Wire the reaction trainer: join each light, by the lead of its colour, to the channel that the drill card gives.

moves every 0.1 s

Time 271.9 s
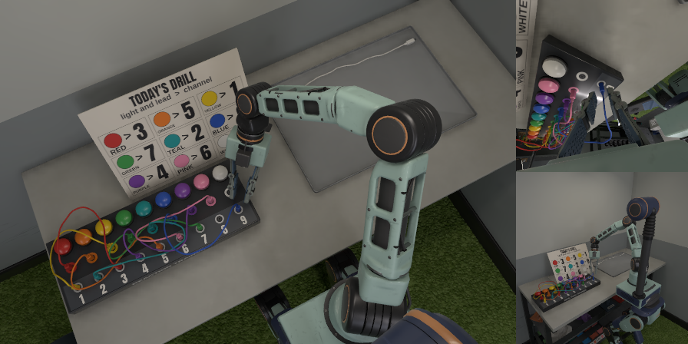C570 R487767333486587452596500473026e558658324

R503455500
R502453497499502500500
R502452496497504501500
R503453496496506501500
R503458497495508502500
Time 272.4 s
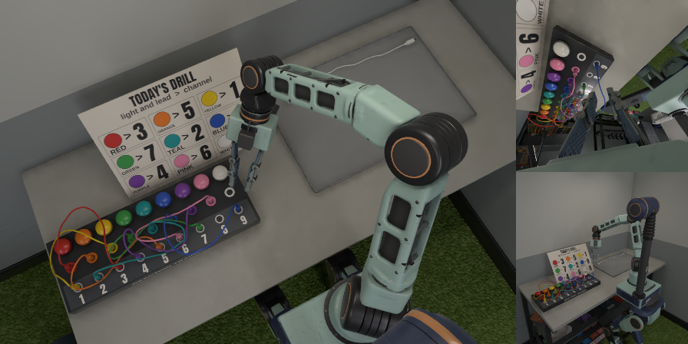C570 R489741332483585451594500467026e561648311

R502468497494508502500
R501479498495506501500
R500489499497503501500
hold
hold
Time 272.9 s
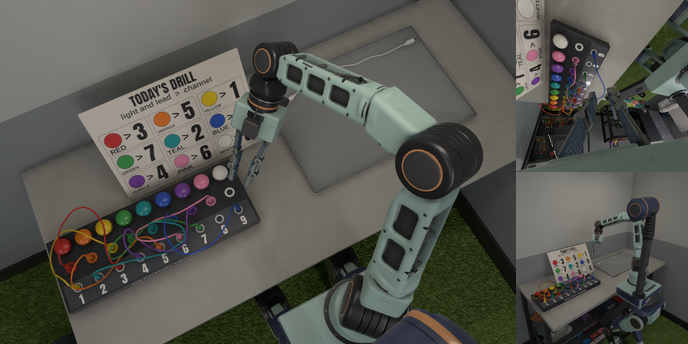C570 R489731331476582448591500458026e563645306

hold
hold
hold
B500496500
B500490500
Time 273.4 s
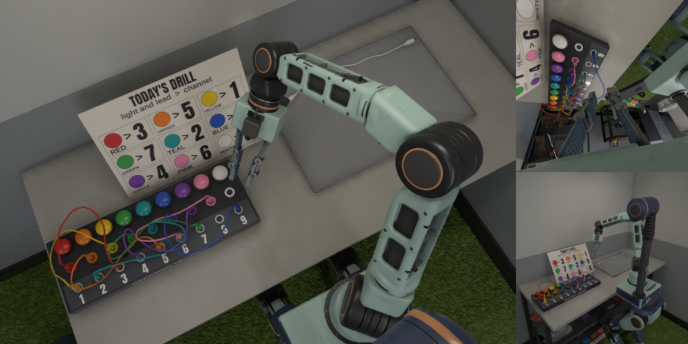C570 R490731332476582448591500458026e563645307

B500483500
B500478500
B501473500
B501469500
B501467500
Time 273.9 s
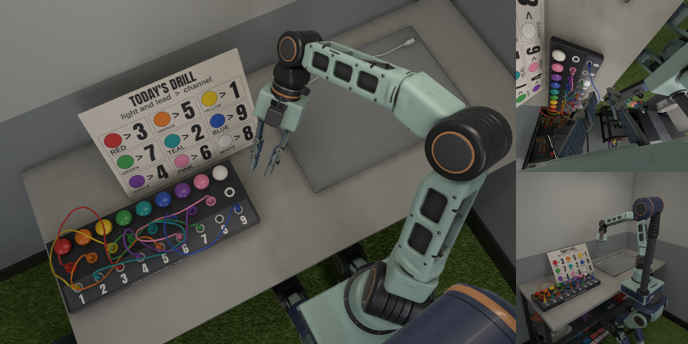C570 R503731338476582448591500458026e575645313

B500467500
B500468500
B500470500
B501475500
B501480500
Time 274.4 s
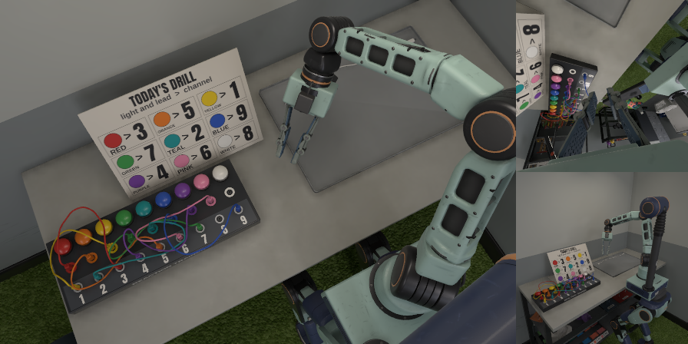C570 R517731346476582448591500458026e590645321

B500486500
B500492500
hold
hold
hold
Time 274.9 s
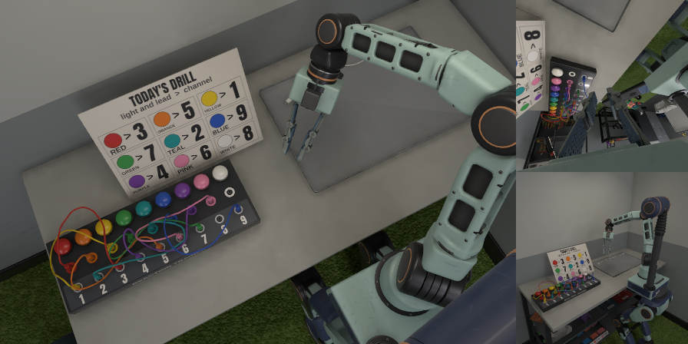C570 R519731347476582448591500458026e593645323

hold
hold
R503502505502501499500
R507504511504502498500
R513507521507503497500
R518510531510505495500
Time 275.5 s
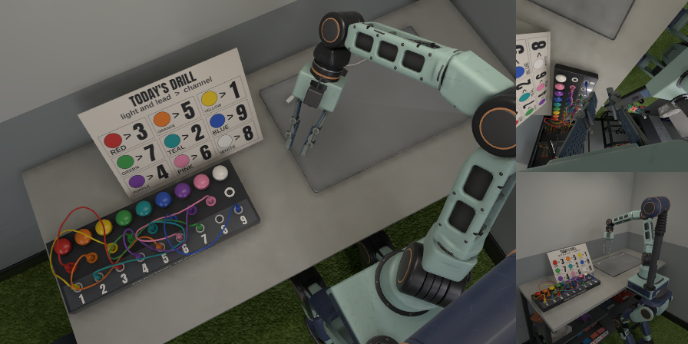C570 R522733352477585453590500456026e593644322

R522513539512507493500
R525514543514508491500
R527515545515508491500
R528515546515507490500
R527515544514507490500
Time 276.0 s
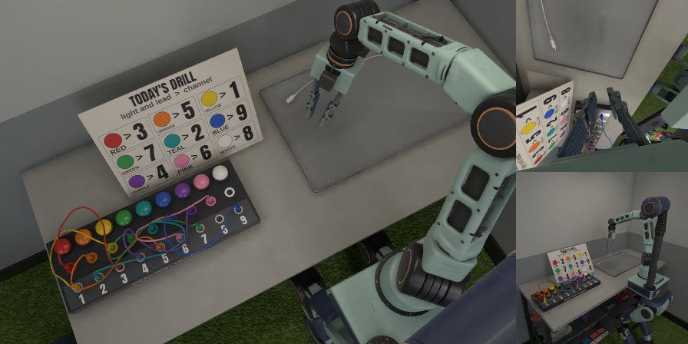C570 R536740376486597479583500444026e592644322

R527515544515508489500
R529515544515508488500
R529515543514507488500
R530516544514507488500
R530516544514507488500
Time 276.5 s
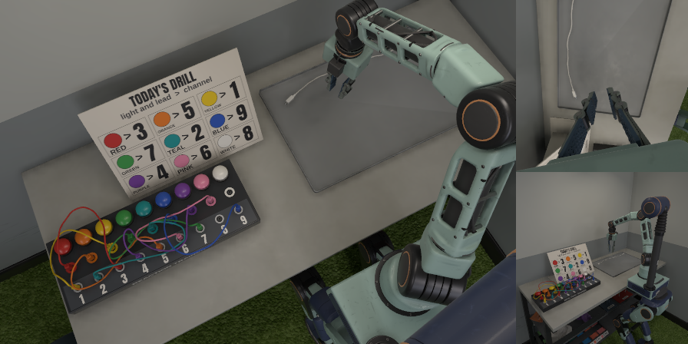C570 R551749401506600506574499433026e589647326

R530515542513507488500
R530516541513507487500
R531516542513507486500
R530516541512506486500
R531516540512506486500
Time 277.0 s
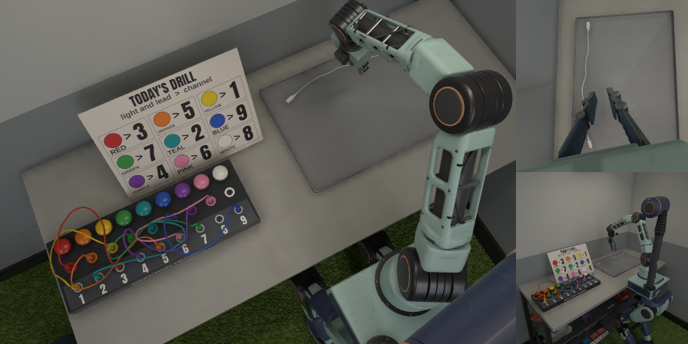C570 R568758424531592525565499424026e581654336

R533517539512506486500e486522522
R534517536512506486500e486524522
R535517535511506485500
R535518535511506484500
R535518534511506485500
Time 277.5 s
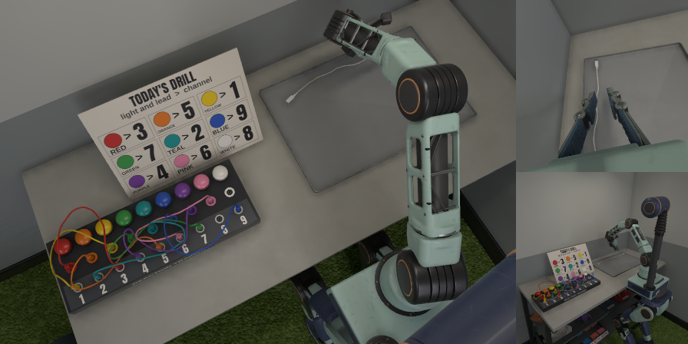C570 R586767445557573537555499417026e573669348

R535519533510505485500
R533520532509505485500
R527521526507504488500
R522521520505503491500
R515516511504501495500
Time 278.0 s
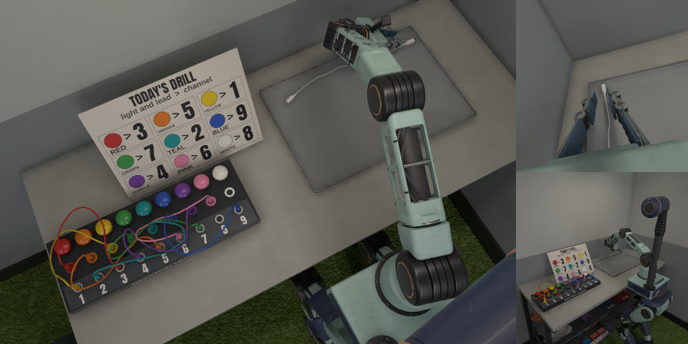C570 R602777460575552540547499412026e567693360

R507512505502500498500
R502506502
hold
hold
hold
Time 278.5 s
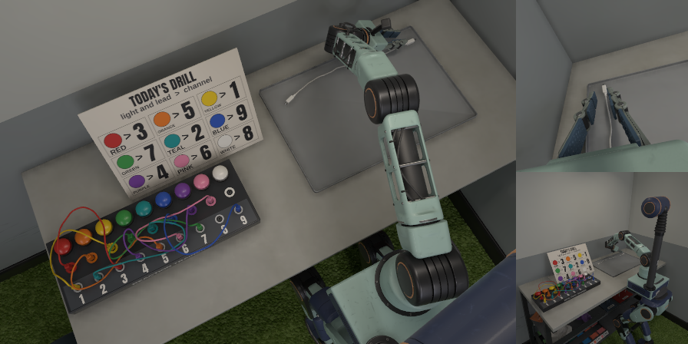C570 R604780462576550541547500412026e566697361

R507504503
R515508506500501500500
R523514508
R525516510500501500500
R519516508
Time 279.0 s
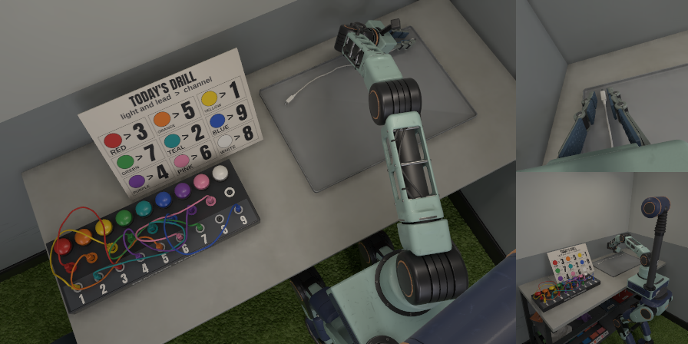C570 R614786466577550539546500411026e571704364

R511514505
R504510502
R502506501
R501503500
hold
hold
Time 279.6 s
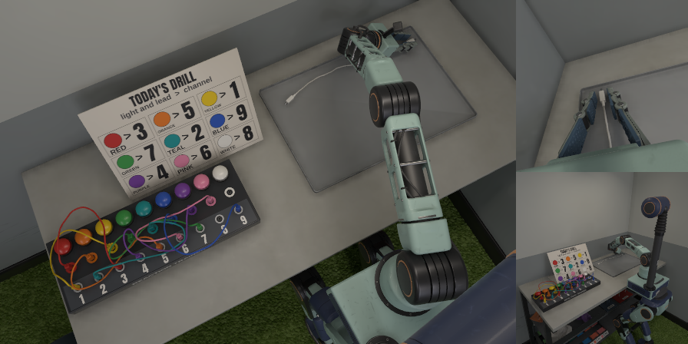C570 R616790467577550540546500411026e572709365

R500502500500500500474
hold
hold
hold
hold
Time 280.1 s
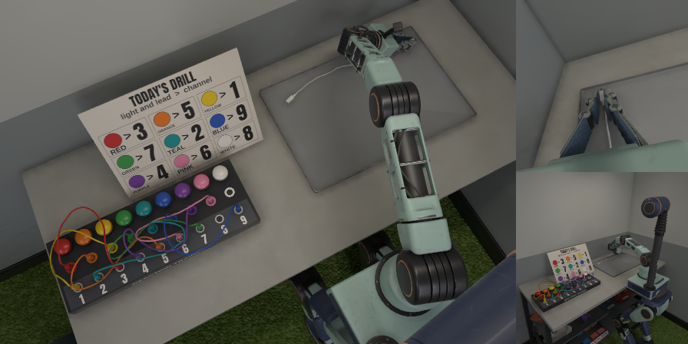C570 R616790467577550540546500411011e572709365

hold
hold
hold
R499498500
R499493500
R496483497500500502500e505480497
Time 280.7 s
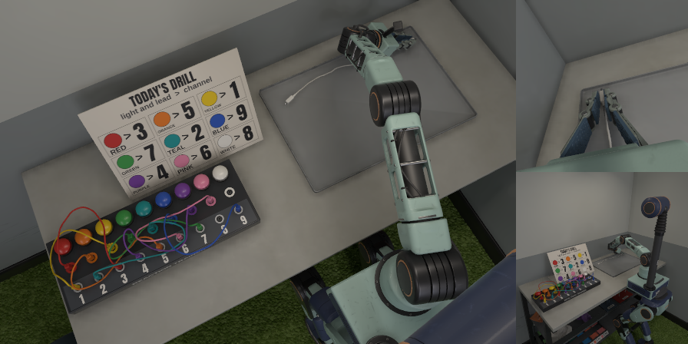C570 R615788466577550540546500411011e572708364

R492475493499500503500
R487468487497499506500
R481463481495498508500
R477460477495498509500
R475461476494498510500
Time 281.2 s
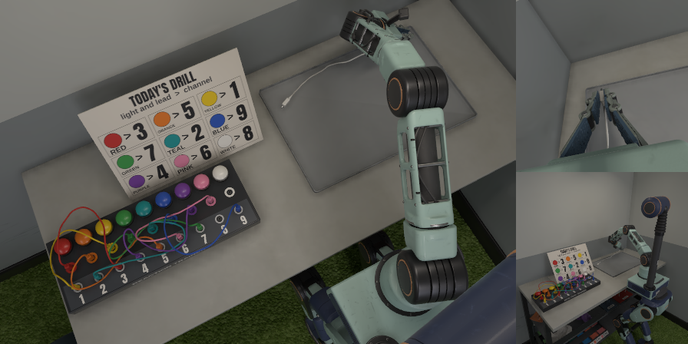C570 R606769457568562539550501413011e574683357

R474460475493498510500
R474460475493498510500
R474460475494498510500
R474460474494498511500
R474460474493498511500
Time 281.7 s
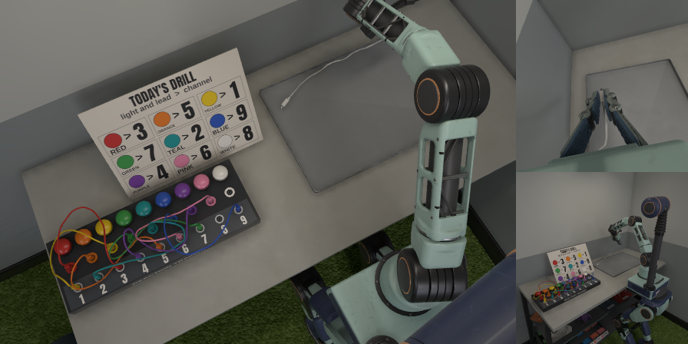C570 R592747443552578535554501416011e579661343

R474460475493498510500
R474461475493498510500
R474461475492498510500
R474460475492497510500
R474460475493497510500
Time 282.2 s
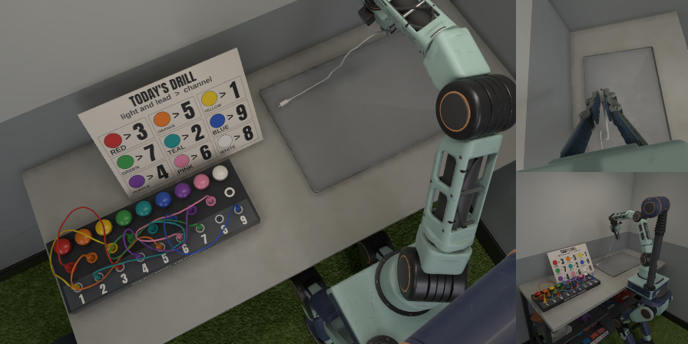C570 R578726429536590526558500418011e583649330

R474460474493498510500
R474460474492498510500
R474460475492498510500
R474460475492497510500
R474461475492497509500e502499497
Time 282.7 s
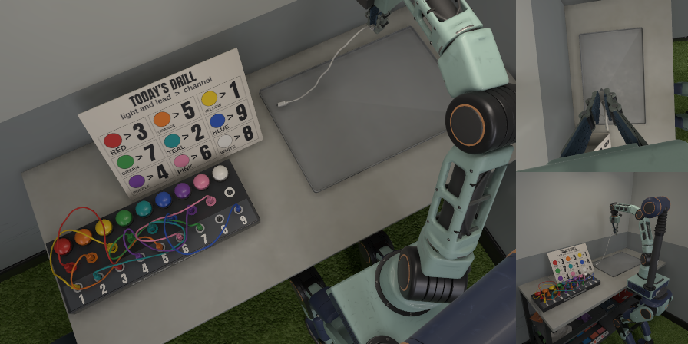C570 R564704414518597515562500421011e584644323

R474462475492497509500
R475468476492497510500
R475476476492495510500
R477493479491492509500
R479511482491490509500
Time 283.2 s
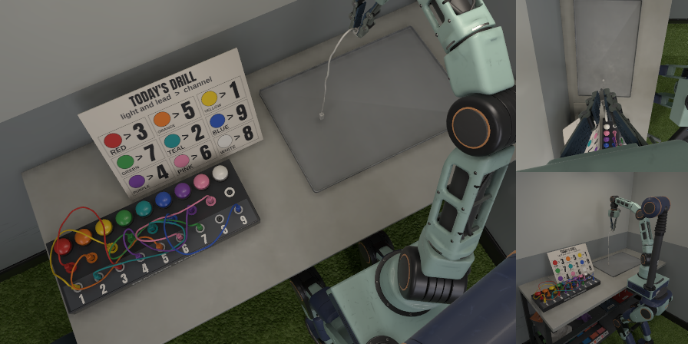C570 R551693401501600501569500428011e584644322

R481527485491488509500
R482534485491487509500
R481538485490486508500
R482539486490486508500
R482539485490486507500
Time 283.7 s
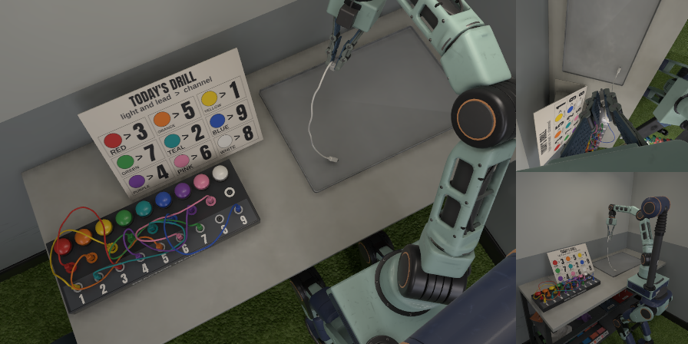C570 R541712393489597481586500448011e587646326

R482537485490486506500
R481533484491486505500
R481529482492485504500
R480520478494484503500
R479511475495483502500
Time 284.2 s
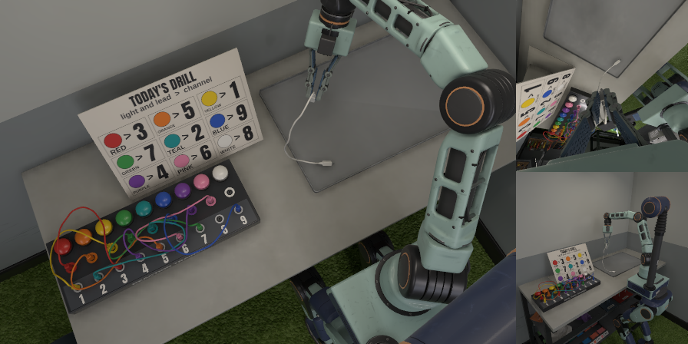C570 R531727382490592462597500475011e586653335

R478503472497482501500
R477499471499482500500
R477497471499482500500
R477497470499482500500
R477498471499482500500
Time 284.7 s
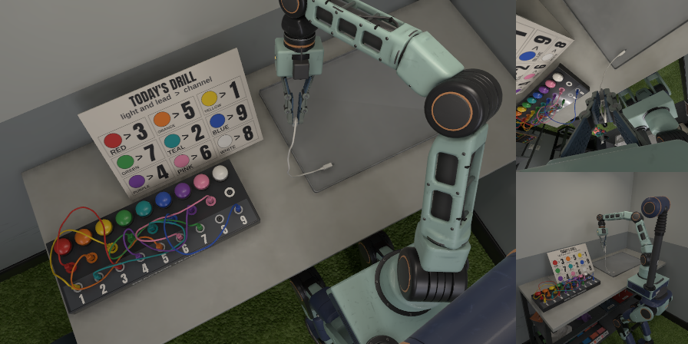C570 R518727365504591459599500510011e579652333

R476498470498482500500
R477498471498482500500
R477498470499481500500
R476498470499481500500
R476499471499483500500
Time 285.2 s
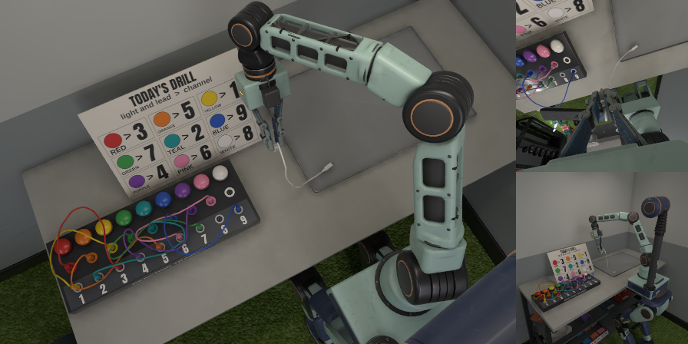C570 R506726349519590461590500544011e569653332

R476503473498485499500
R475509473498488499500
R474520477499494500500
R473529480499498500500
R471536482498502500500
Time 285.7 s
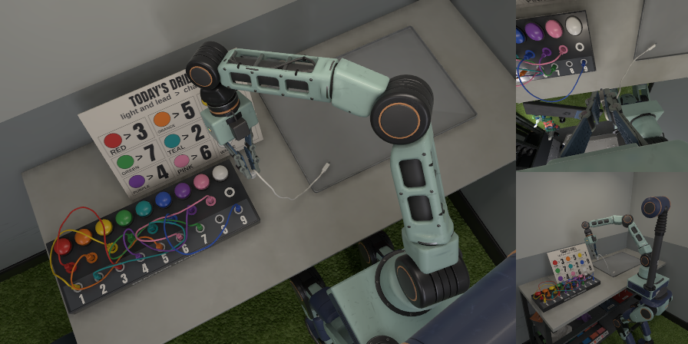C570 R492736336527589462582500557011e557658334

R470539483498505500500
R471540483498505500500
R471541483499505500500
R472540484499505500500
R474539485499505500500
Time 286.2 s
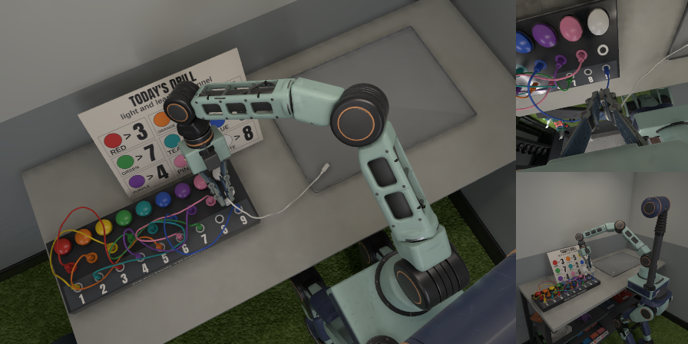C570 R476759326525587457587500550011e543671338

R479536488
R486528492500502501500
R493516496500502501500
hold
hold
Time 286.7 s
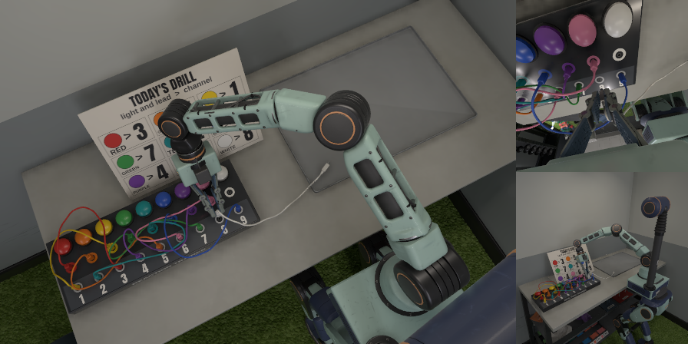C570 R471769323523587456588500547011e537678339

hold
hold
hold
R499504500
R499507500
R499505500
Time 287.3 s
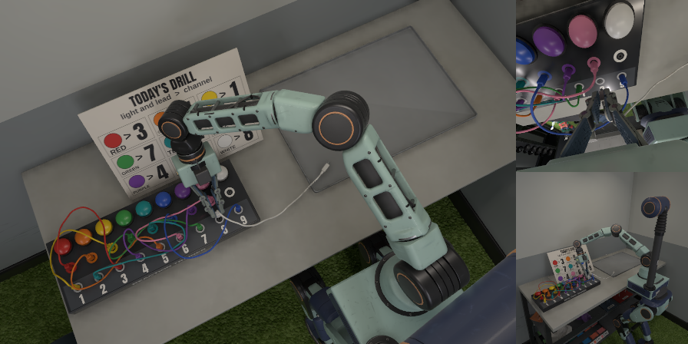C570 R471770323523587456588500547011e537679340

hold
hold
hold
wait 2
R500506500
R500513500
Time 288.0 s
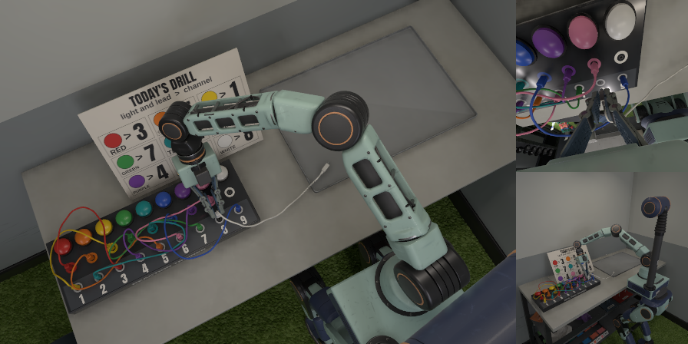C570 R471772323523587456588501547011e536679340

R500516500500500499500
R500516500
R500514501
R500513500
R500513501
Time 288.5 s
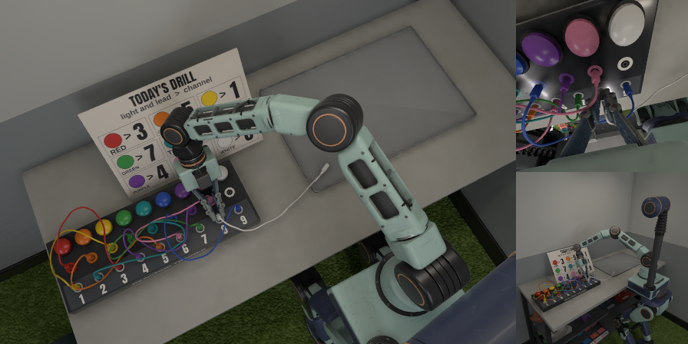C570 R471778322524586455588500547011e534683341

R500513501
R500510501
hold
hold
R500505500
R500501500
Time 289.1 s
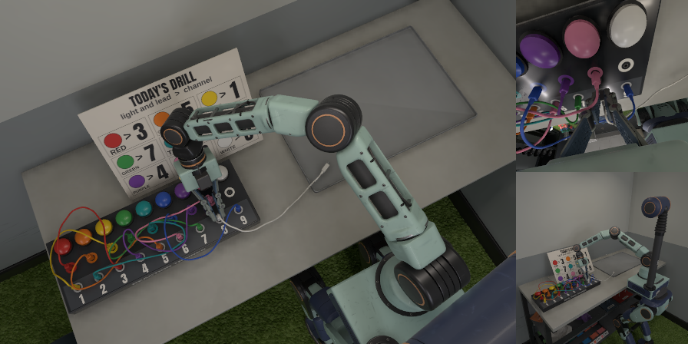C570 R471779322524586455588500547011e534684341

R500500500
hold
R500500501
hold
R500500501500500500510
R500500501500500500509
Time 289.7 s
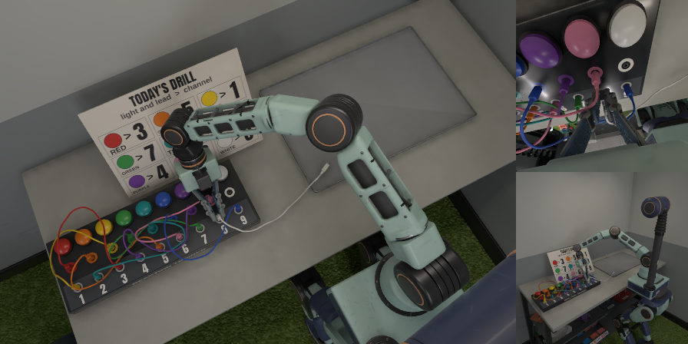C570 R471779323524586455588500547013e534684341

hold
hold
R500499499
R500493499
R500486500
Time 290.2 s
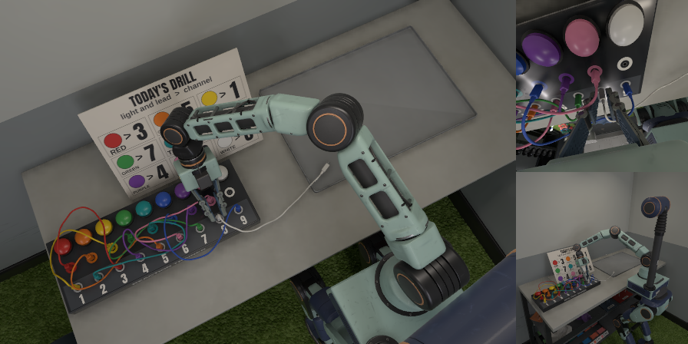C570 R471777323524586455588500547020e535683341

R500478500
R500473500e507490498
R500470500
R500471500500500500500
R500477499
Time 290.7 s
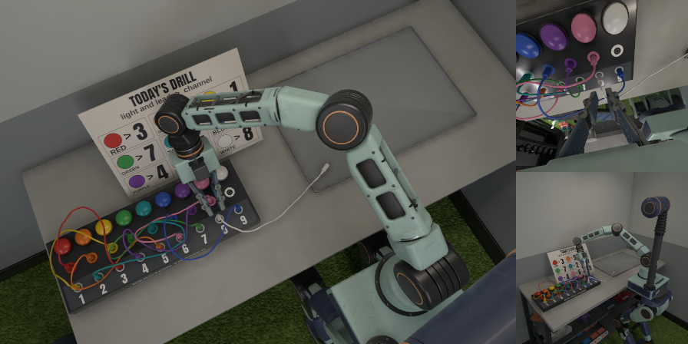C570 R471762323523587456588500547020e538677339

R500483499
R500492500
R500498500
hold
hold
R500501500500500500506
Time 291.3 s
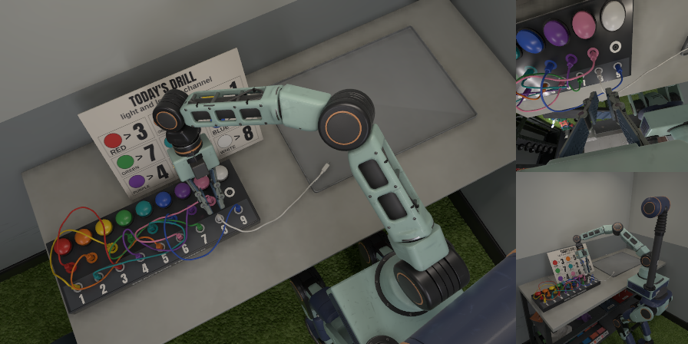C570 R471759323523587456588500547020e538675338

hold
hold
hold
R500498501
R499494502
R498488505
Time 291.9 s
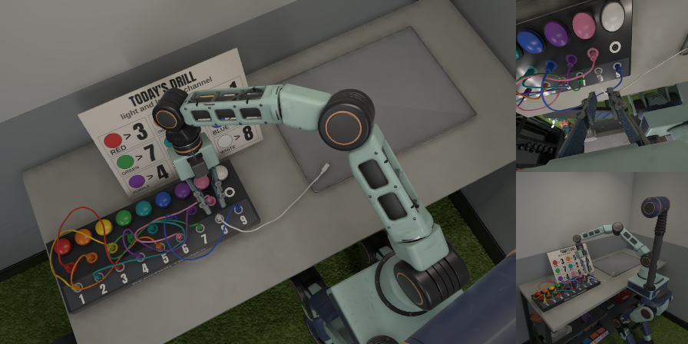C570 R471758323523587456588500547026e538675338

R497481507
R496472509501501500503
R497465508503502501500
R500460505506504503500
R503455501509506504500
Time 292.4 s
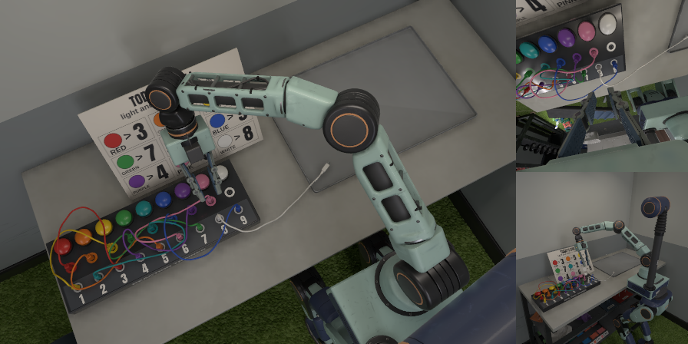C570 R469742327520589459590500544029e541668334

R505454498511508504500
R505454498513510505500
R508462501514511505500
R512477506513511504500
R517493511513511502500
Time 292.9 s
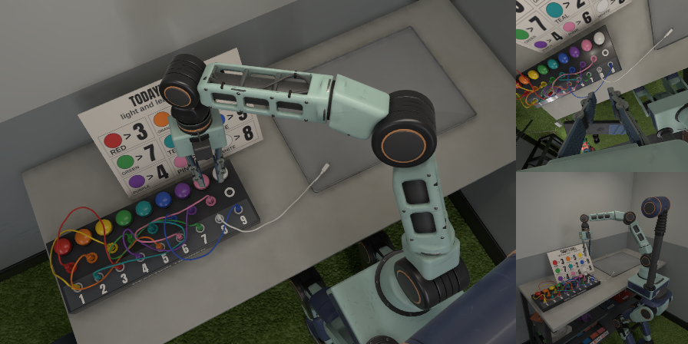C570 R473721328505598480597501526029e555648320

R521507517513512502500
R523516520513513502500
R524520522513513501500
R524520521513512500500
R524520521513513500500
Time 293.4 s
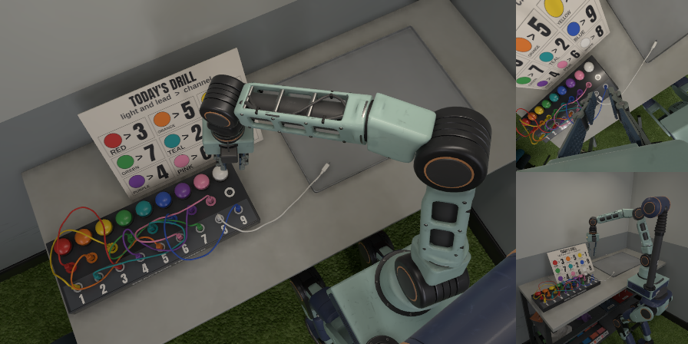C570 R485729339500600504600500503029e567639307

R525520521513513499500
R525519521513512498500
R525520520513512498500
R526521518513513497500
R528523513513513497500
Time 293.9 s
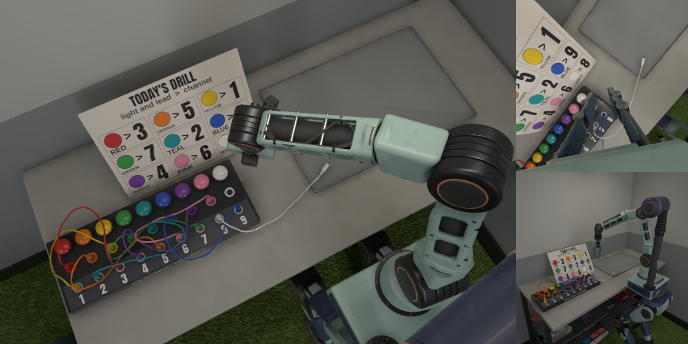C570 R499740350506596528598500478029e569636300

R530525507513513496500
R534527501513512495500
R536529496512512494500
R537529493512512494500
R537530492512512494500
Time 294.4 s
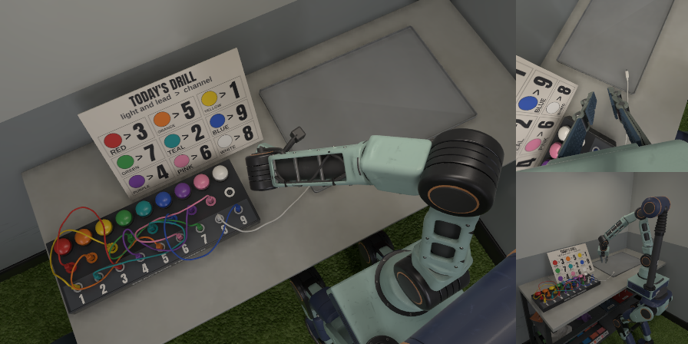C570 R518755351523585547590500456029e565637299

R537530492511513493500
R536531494510512493500
R531531496509510494500
R524528497506508495500
R517524499504506496500
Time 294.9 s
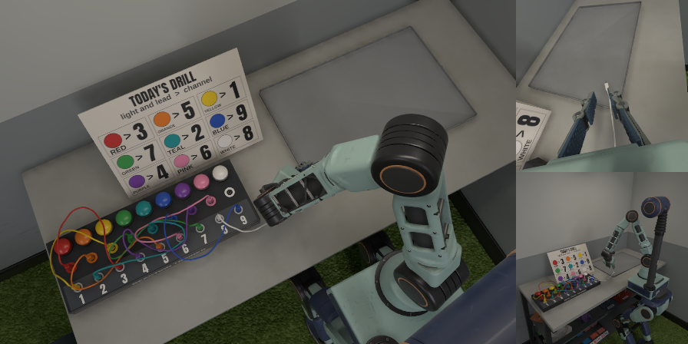C570 R536771348541572555580500440029e551644309

R509517501
R503509501
R501503500
hold
hold
hold
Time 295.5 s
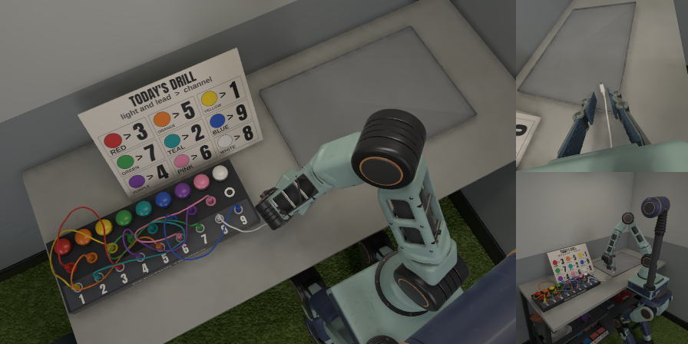C570 R538776349544571556578500438029e547648312

R502505504e501503507
R506510508500499500500
R510515512500498500500
R511518514500497500500
R510517513
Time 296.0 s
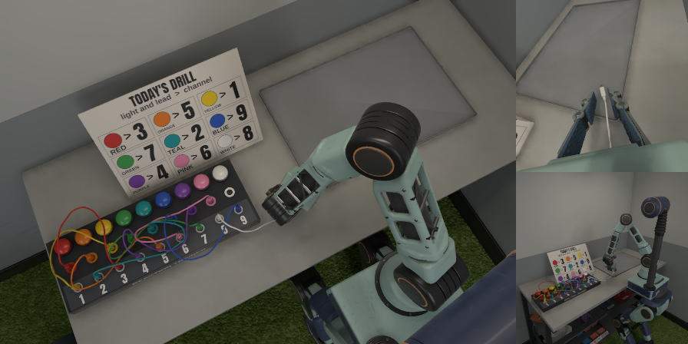C570 R542782354543571557580500440029e545651317

R508516509
R505512505500499500500
R502510502
R500507501
R500505501
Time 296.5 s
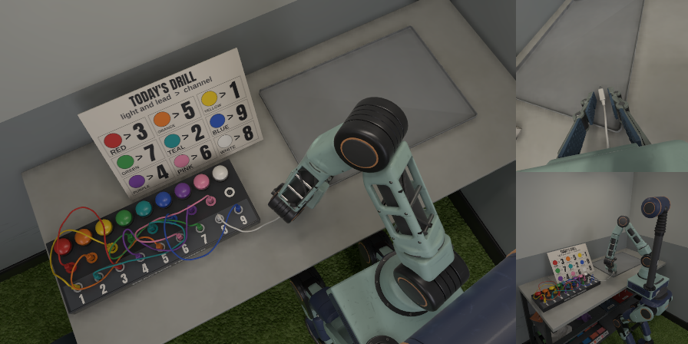C570 R544789357542571557581500441029e543656322

hold
R500502500
R500502500500500501490
R500502500500500501490
R500502500500500500472
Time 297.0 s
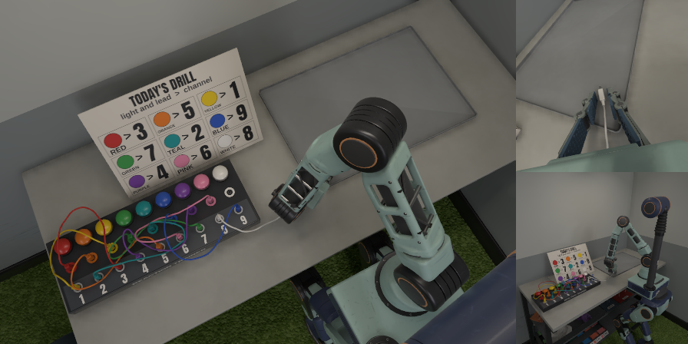C570 R544789356542571557581500441020e542656322

hold
hold
hold
hold
hold
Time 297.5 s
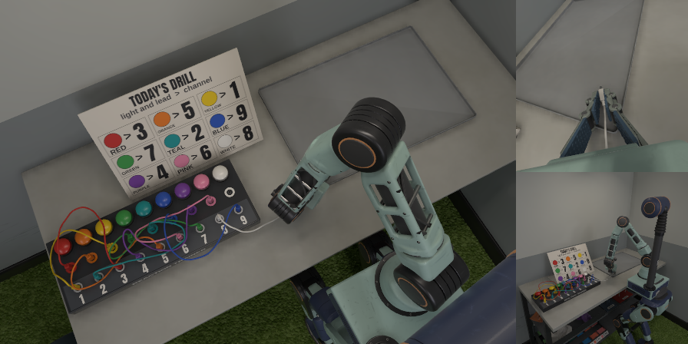C570 R544789356542570557581500441011e542656322

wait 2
R499497501
R499493501499500501500
R497484499498500502500
R493475497497501503500
R486466494494502504500
